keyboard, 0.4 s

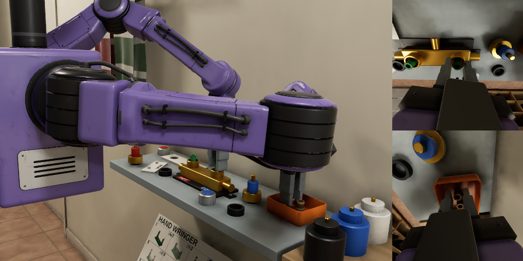R 219 309 781, 0 100 0, 79 0 62, 24. L 62 275 906, 0 100 0, 47 0 -88, 28. Base. Camera 347, 1 21 98, 100 -3 0

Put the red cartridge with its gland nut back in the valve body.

R> a9 r27 w7 q9 z18 L> a18 r24 w16 q5 z14
